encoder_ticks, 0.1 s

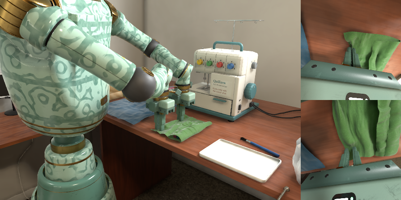R joints 62 -10 -94 79 87 -105 68, 328 128 13, 0 -1 -100, 83 -55 1, 12. L joints 53 51 -74 109 86 -96 -37, 402 242 13, 0 0 -100, 84 -55 0, 2. Torso joints 317. Base. Camera 459 -761 416, -18 93 -31, 98 19 0
2752,1930,976,2945,3044,856,2824,12,2649,2623,1201,3288,3030,952,1630,2,317,0,0,2048

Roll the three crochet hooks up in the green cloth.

2750,1931,971,2944,3034,859,2825,10,2647,2622,1200,3284,3029,954,1627,4,317,0,0,2048
